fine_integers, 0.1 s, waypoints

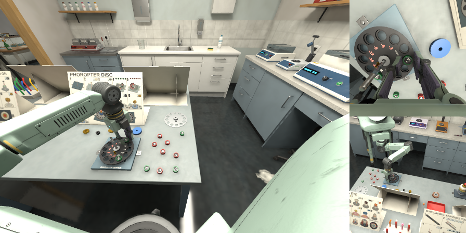R 660 -57 46, 0 0 -100, 40 -91 0, 30. Base. Head -34 40. Camera 226 -48 492, 63 -43 -64, -56 -83 0
66044,-5704,4624,-30713,-6494,-20,2993,0,0,0,-6001,7004

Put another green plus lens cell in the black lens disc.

65740,-6342,7365,-30726,-6453,22,3797,-18,-56,0,-5911,6978
